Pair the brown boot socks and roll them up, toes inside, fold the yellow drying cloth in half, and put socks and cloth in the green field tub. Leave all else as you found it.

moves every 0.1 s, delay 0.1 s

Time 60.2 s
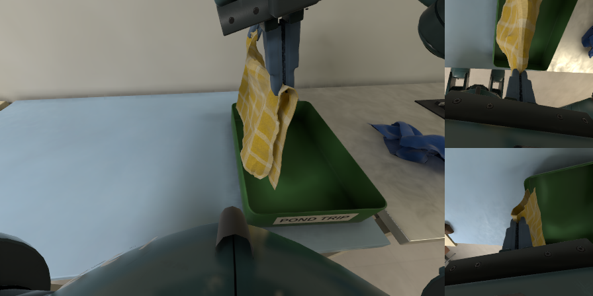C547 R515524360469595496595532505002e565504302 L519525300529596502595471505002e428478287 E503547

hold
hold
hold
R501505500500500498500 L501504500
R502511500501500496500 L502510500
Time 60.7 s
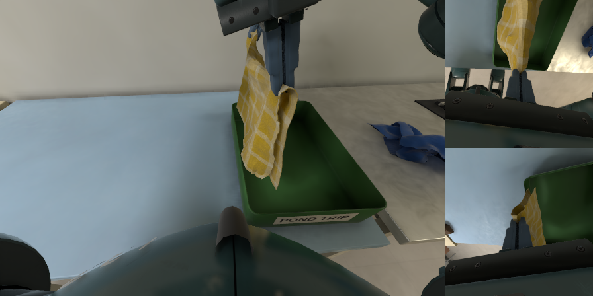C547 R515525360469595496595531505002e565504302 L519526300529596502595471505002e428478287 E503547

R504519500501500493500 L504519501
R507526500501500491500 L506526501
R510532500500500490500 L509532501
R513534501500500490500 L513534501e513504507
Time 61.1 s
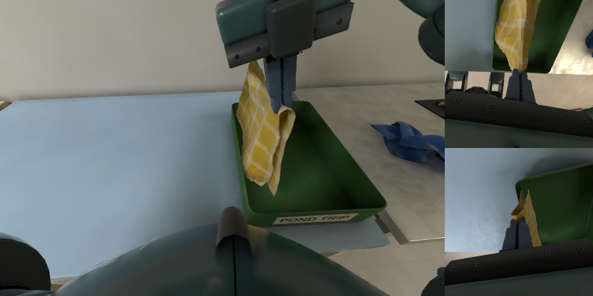C547 R518535360481598498598519505002e569506303 L521536300529596502595471505002e430481290 E503547

R518536501501500490500 L518534501
R522535500501500491500 L522534501
R526535500500500493500 L525534502500499499500
R527535501500500494500 L527534502
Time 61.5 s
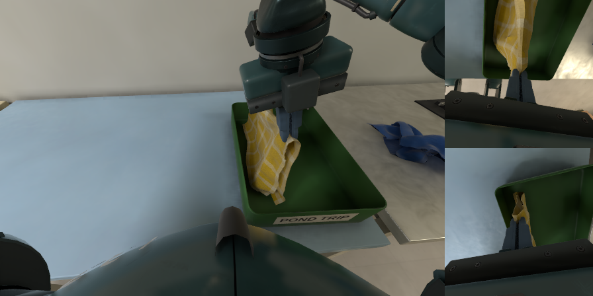C547 R527550361494600499600506505002e575511303 L530550301529596502595471505002e440483294 E503547

R527534501501500495500e521510497 L528533502500500498500e530509507
R528533501500500496500 L528533502501500497500
R529532501 L529532502501500497500
R529532501 L529531502501500496500
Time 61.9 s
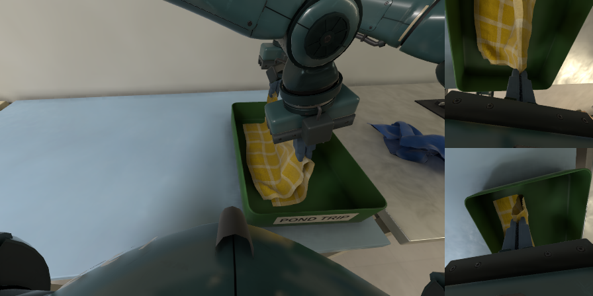C547 R538564361499600499600501505002e584517302 L542564301532595503595468505002e453488297 E503547

R529530501 L529530502500499496500
R527529501 L527528502500499495500
R524527501 L525526501501500495500
R522524501 L522524502501500495500e520511500
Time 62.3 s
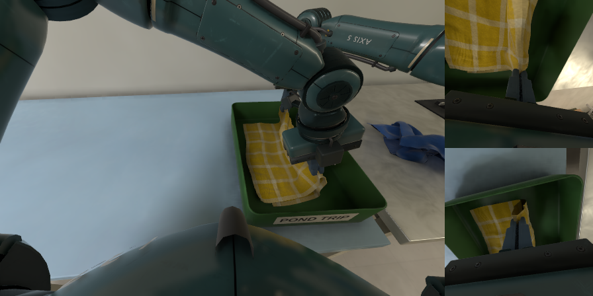C547 R550576362499600499600501505002e592523300 L553576302538593503592462505002e463495299 E503547

R521522500 L521522501501500495500
R521522500 L520521501501500494500
R519521501 L520520501500500494500
R518519501 L518519501500500495500
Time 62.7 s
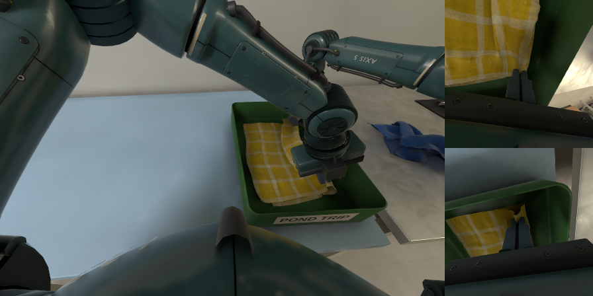C547 R559585362499600499600501505002e597527298 L562585302545589504589455505002e471500300 E503547

R514514501 L513514501e509515504
R509509500 L509509501501500498500e504512505
R503504500
hold
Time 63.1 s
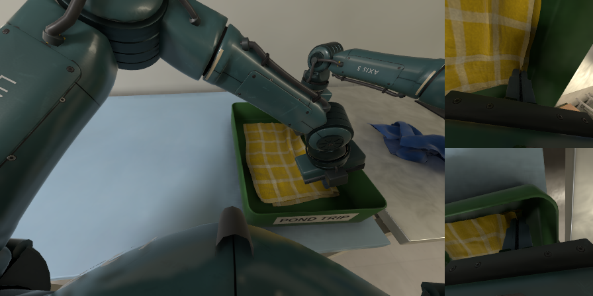C547 R563590363500600499600501505002e599530297 L566590302548588504588452504002e474505301 E503547

hold
L500500500
R500500500500499500521 L500500500500500500522
R502499500 L502499500
R504498501 L504498500e499506503
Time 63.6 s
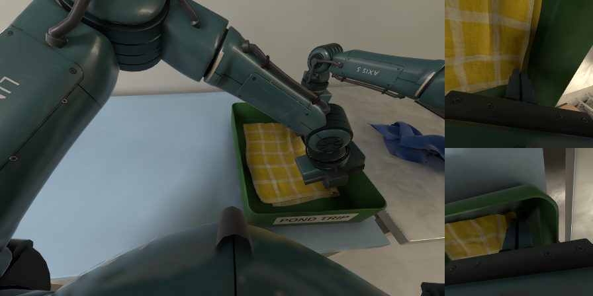C547 R563590363500600499600500506003e599530297 L566590302547588504588452504004e474505301 E503547

R506494501 L506494500e498508504
R506489500 L505490501e499505503
R504482500 L504482500
R501477500 L501477500
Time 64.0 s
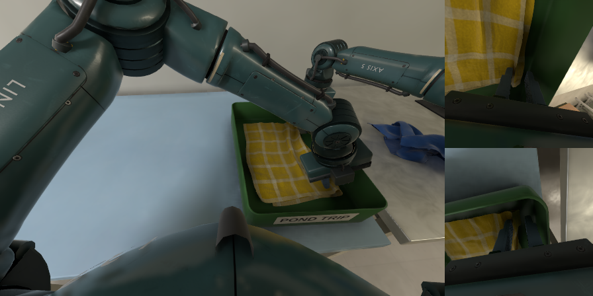C547 R565587363500600499600501506023e600528296 L568587303547588504588452504024e473507302 E503547

R499479501 L500479500
R500485500 L500485500
R500492500 L500492500
hold
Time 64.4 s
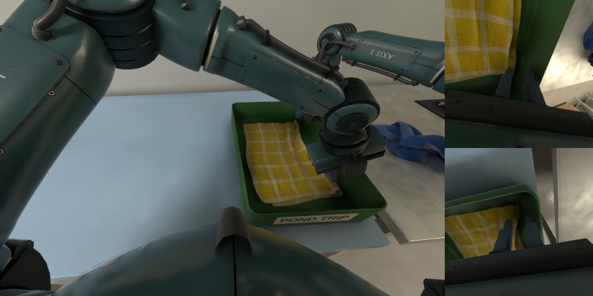C547 R565580363500600499600501506023e600525296 L569579303547588504588452504024e472505302 E503547

hold
hold
R500496499500500500536 L494497500500500500540
R501492497 L487491500500500501540
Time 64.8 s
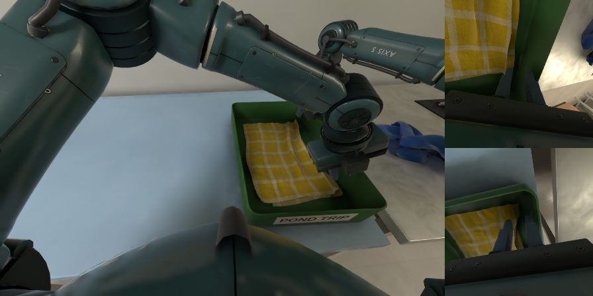C547 R565579363500600499600501506023e600525296 L568579303547588504588452504024e471504302 E503547

R501484495 L477482500500500502540
R502478493 L468476499499500502540
R502474490e505485492 L460474499499500503540e463479499
R503475488 L456475499500500504540
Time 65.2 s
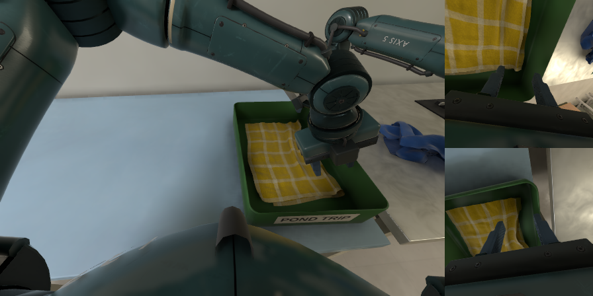C547 R566571360499600499600501506058e601523295 L557571303546589504589454505056e462500303 E503547

R505480484 L450481499500500504540
R505486480 L443488499499500504540
R505491476 L437495499499501504500e444492495
R506494474 L433499498500501505500
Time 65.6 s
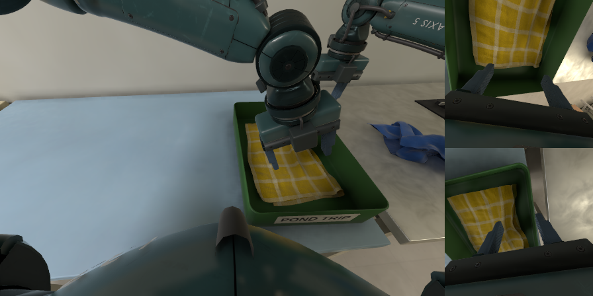C547 R568564353500600499600500506059e605518290 L535563302541591504591459505092e443493302 E503547

R507495473 L432501498500500505500
R507496473 L431501499499500505500e439505485
R507496473 L431502499499500505500e439508480
R507495473 L431502499499500505500e439513476
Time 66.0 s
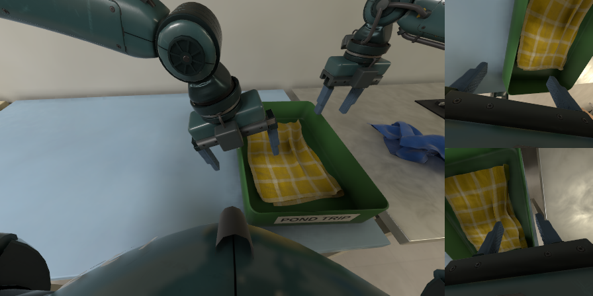C547 R571561340500600500600500506059e615518280 L504564302534594504594465504110e411493294 E503547

R506495473 L431501499499500505500e440518471
R506495473 L432501499499501505500e442522466
R507495473 L432501498500501505500e446526461
R507495473 L432501498500500505500e450532458
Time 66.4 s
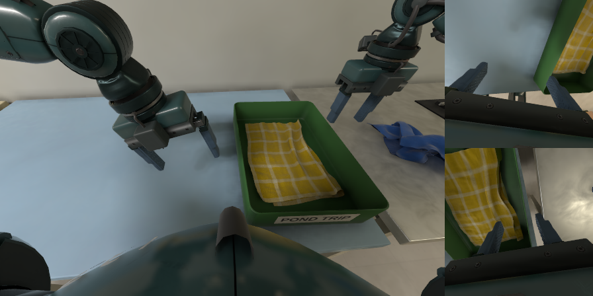C547 R574559329500600500600500506059e621519272 L475564301529596503596471504110e387502280 E503547

R507495473 L431501499499500506500e455536456
R507496473 L431502499499500506500e462539454
R506497476 L432502499499500505500e468542453
R504497480 L432502500500501505500
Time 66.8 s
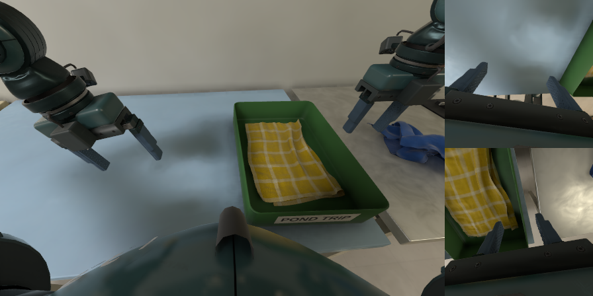C547 R577557318500600500600500506059e626520263 L447564301522597503597477504110e370519260 E503547

R503497487 L431503500500501505500
R502498494 L431504500499500505500
R501499498 L431505500499500505500
L431505500500500505500
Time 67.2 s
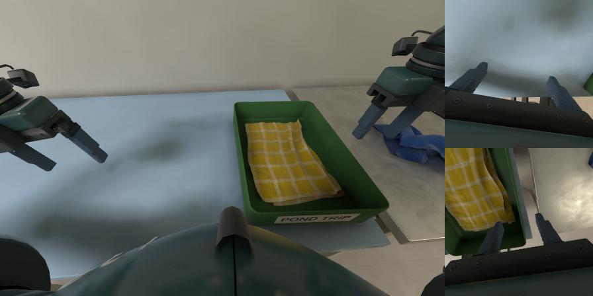C547 R578556314500600500600500506059e627521261 L418565301517599503598483503110e365537244 E503547

L431505499500500505500
L431505499499500504500
L431505500499500504500
L430505500500500505500e501500482
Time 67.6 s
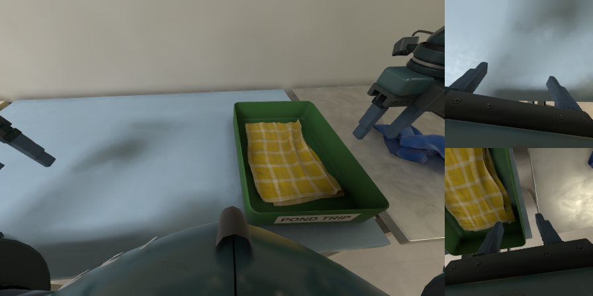C547 R578556314500600500600500506059e627521261 L390567300512599503599488503110e365547234 E503547

L430505499500500505500e500489482
L430504499500500505500e500488487
L430504500500500505500e500492495
L430504500500500505500
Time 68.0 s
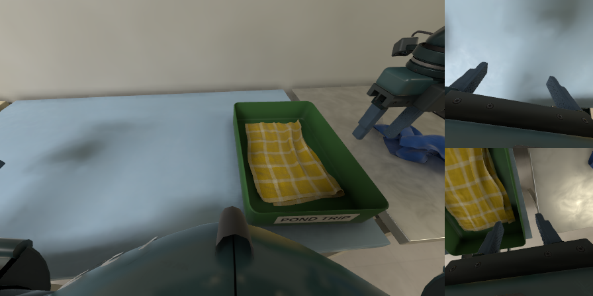C547 R578557314500600500600500506059e627521261 L365569300507600503600493503110e365544229 E503547

R500501500 L432505500500500505500
L434506500500500505500
L440508500
L447509500
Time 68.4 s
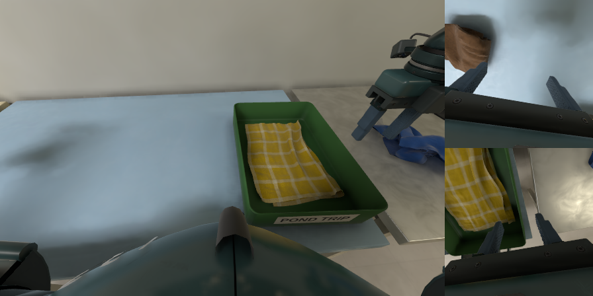C547 R578557314500600500600500506059e627521261 L334572299502600502600498503110e365541233 E503547

L453510500500500502500
L457511500
L460512501
L464511501
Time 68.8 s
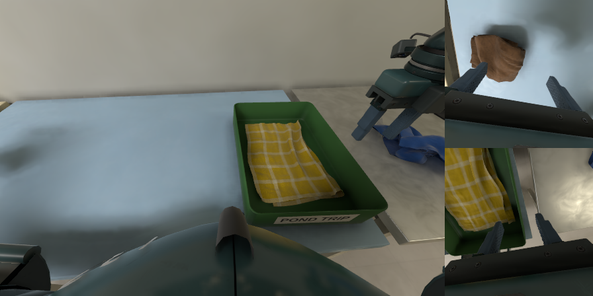C547 R578557314500600500600500506059e627521261 L316576299501600502600499503110e364537242 E503547

L472508501
L481505500
L491503501
L497501501
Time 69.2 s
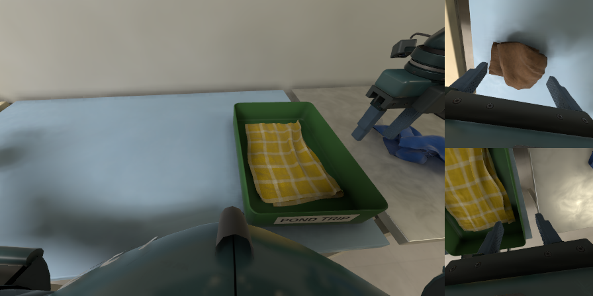C547 R578557314500600500600500506059e627521261 L308579299501600502600499503110e365535250 E503547

hold
hold
L501505500499500500500
L502512499
L503520499498500500500
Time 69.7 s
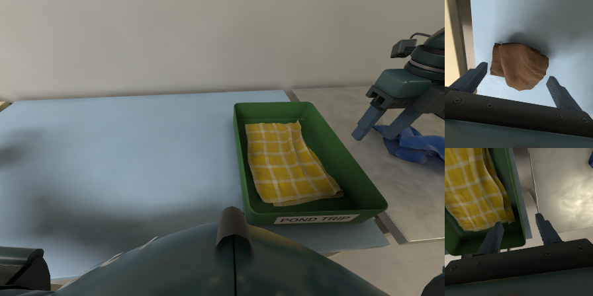C547 R578557314500600500600500506059e627521261 L308580299500600502600500503110e365535249 E503547

L502525499
L502527500499500500500
L501526500
L500521500
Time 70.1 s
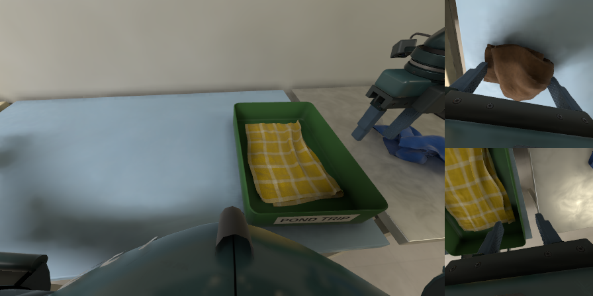C547 R578557314500600500600500506059e627521261 L309589299500600500600500503110e365537248 E503547

L500514500
L500510500
hold
hold
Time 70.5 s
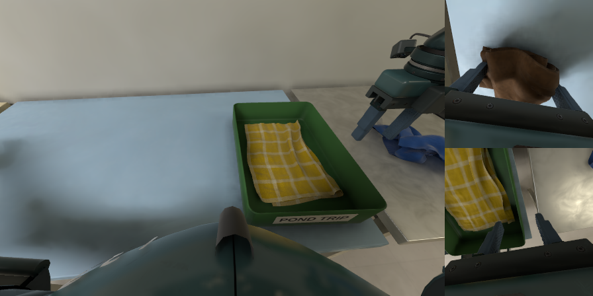C547 R578558315500600500600500506059e626521261 L309594299498600500600502503110e364537248 E503547

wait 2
L501506499
L501505499
hold
L501505500
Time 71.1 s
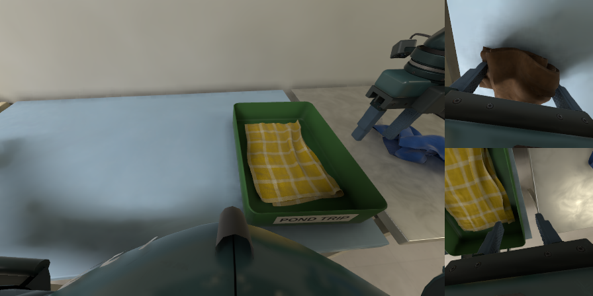C547 R578557314500600500600500506059e627521261 L309594299497600500600503503110e364537247 E503547

hold
hold
L501505499500500497460
L501505499500500497460
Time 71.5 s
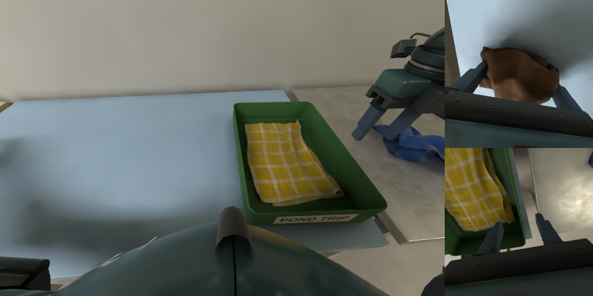C547 R578557315500600500600500506059e627521261 L309594299498600500600502503108e364537247 E503547

L501505499500501497460
L502505500499501497490
L502505500499500497490
L502505499500500497490
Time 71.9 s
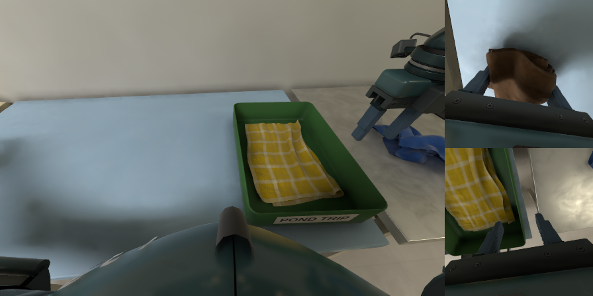C547 R578557315500600500600500506059e627521261 L309594299498600500600502503085e365537248 E503547

L501505499500500497490
L501505499500500497490
L501505499499500497490
L501505498499500497490
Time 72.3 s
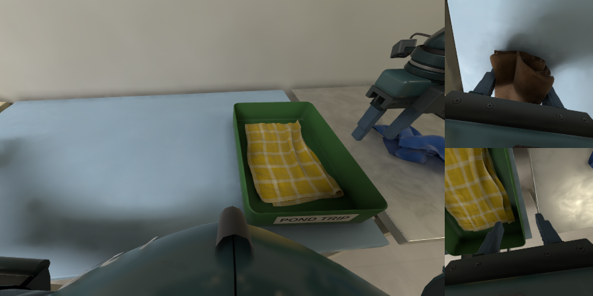C547 R578557315500600500600500506059e627521261 L309593299498600500600502503065e365537248 E503547

L502505498499500498490
L502505499500500498490
L501505499500500498490
L501505499499500498490
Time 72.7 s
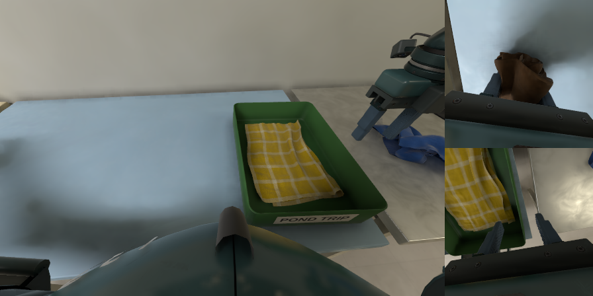C547 R578557315500600500600500506059e627521261 L309593299498600500600502503046e365537248 E503547

L501505499499500498490
L501506499499500498490
L501506499500500498490
L501506499500500498490
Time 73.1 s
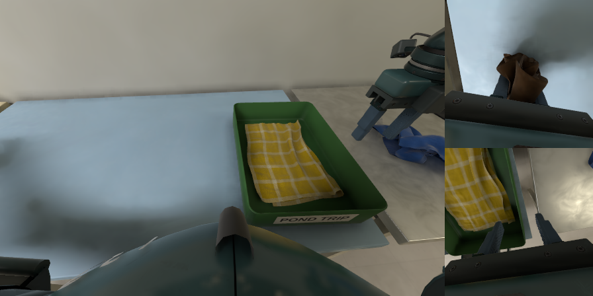C547 R578557315500600500600500506059e627521261 L309593299498600500600502503027e365537248 E503547

L501506499499500498490
L501506499499500498490
L500506499499500498490
L500506499500500498491
